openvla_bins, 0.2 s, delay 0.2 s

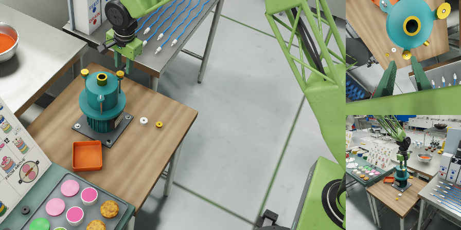R -164 -154 1273, -12 61 78, -81 -52 28, 36. Base. Camera 1190, 12 -61 -78

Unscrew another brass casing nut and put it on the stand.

127 130 131 126 137 139 88 128 128 128
